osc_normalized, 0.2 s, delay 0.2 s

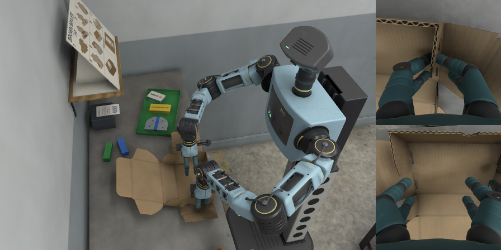R 450 -55 93, 0 1 -100, 3 100 1, 86, tips 18 -51 131, 19 51 131, -19 53 131, -19 -52 131. L 445 100 37, 13 -10 -99, 0 100 -10, 0, tips 17 1 127, 19 -11 131, -19 -22 131, -19 26 131. Base. Camera 624 831 1249, -13 -69 -72, -98 20 -1

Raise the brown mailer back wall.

[0.103, -0.136, -0.023, 0.044, -0.003, 0.004, 0.08, 0.000, 0.045, 0.000, 0.000, -0.041, 0.000, 0.000, -0.039, 0.000, 0.000, 0.042, 0.000, 0.000, -0.002, 0.000, 0.000, 0.000, 0.000, 1.00, 0.000, 0.000, 0.000, 0.000, 0.000, 0.000, 0.000, 0.000, 0.000, 0.000, 0.000, 0.000, 0.000, 0.000, 0.000]
